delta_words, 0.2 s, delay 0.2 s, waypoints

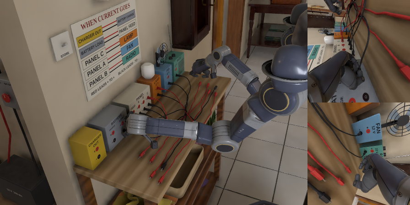R 202 714 1396, 16 84 52, -96 0 29, 8, tips 18 30 107, 18 64 107, 6 43 74, -10 40 66, -22 39 59. L -169 726 961, -64 69 34, -47 0 -88, 2, tips 21 -34 105, 19 -57 107, 7 -45 62, -10 -43 56, -22 -42 51. Base. Camera 757, -4 52 85, 100 7 0

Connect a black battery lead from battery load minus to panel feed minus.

R left 1 tipaway 0 open 1t500500500i501499500m500500499r500500500l501500499 L right 10 up 12 near 5 tipright 1 open 7t500504501i499495500m500500502r500500500l501501501 B500500500
